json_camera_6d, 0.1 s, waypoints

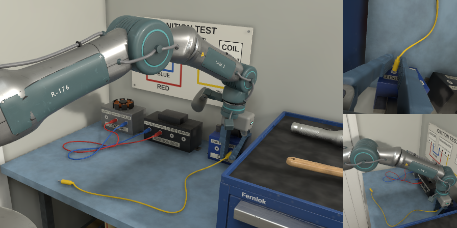R 165 123 1083, -9 91 40, -83 -29 48, 16. Base. Camera 1351, 3 -93 -36
{"arm": {"position": [0.165, 0.123, 1.083], "rotation": [-0.551, 0.288, -0.783, -0.830, -0.286, 0.479], "gripper": 0.016}, "base": [0.000, 0.000, 0.000]}

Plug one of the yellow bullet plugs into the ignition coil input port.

{"arm": {"position": [0.163, 0.124, 1.083], "rotation": [-0.547, 0.283, -0.788, -0.833, -0.280, 0.477], "gripper": 0.016}, "base": [0.001, 0.001, 0.000]}
